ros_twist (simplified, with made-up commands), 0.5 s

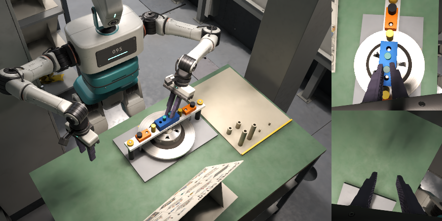R 484 -331 214, 0 0 -100, -96 -28 0, 45. L 483 65 187, 8 -33 -94, -97 -26 0, 15. Base. Camera 1218 -507 1414, -49 37 -79, 56 83 3

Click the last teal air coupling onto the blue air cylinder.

right_twist: {linear: {x: 0.000, y: 0.000, z: 0.000}, angular: {x: 0.00, y: 0.00, z: 0.00}}
right_gripper: {position: 0.045}
left_twist: {linear: {x: 0.001, y: 0.000, z: -0.004}, angular: {x: 0.01, y: -0.01, z: 0.00}}
left_gripper: {position: 0.030}
cmd_vel: {linear: {x: 0.000, y: 0.000}, angular: {z: 0.000}}
